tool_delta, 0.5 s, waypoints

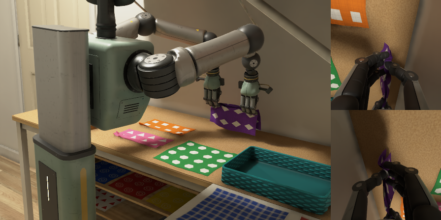R 390 454 1576, 14 97 19, -59 23 -77, 0, tips 0 -7 143, 23 4 144, 0 11 147, -23 5 145. L 242 454 1685, 14 97 19, 60 -24 76, 0, tips 0 7 144, 23 -2 144, 0 -11 148, -23 -2 144. Base. Camera 1373, 1 28 96, 100 -3 0

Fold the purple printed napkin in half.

R500503512500500500499t500508497i500499499m500493497r500499499 L502496511t500490496i500501499m500511495r500502499 B500500500
